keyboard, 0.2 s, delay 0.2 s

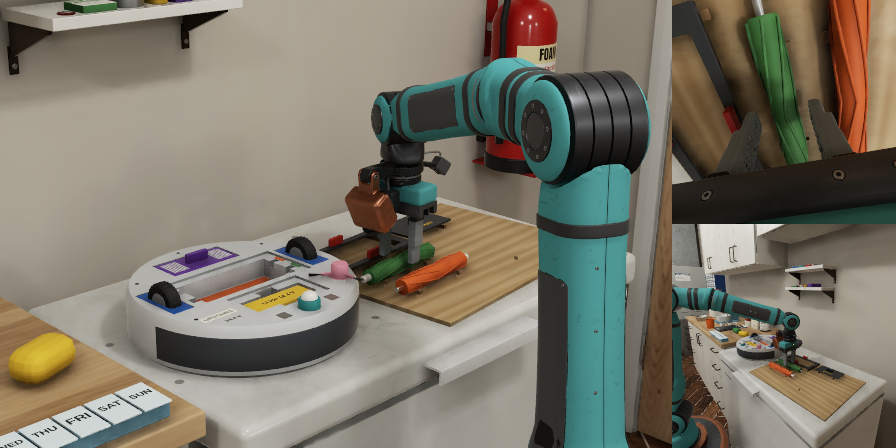R 108 641 1713, 0 100 -1, 77 0 -64, 47. Camera 684, 0 33 94, 100 -1 0

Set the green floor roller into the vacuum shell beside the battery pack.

> d1 f1 i1 x3
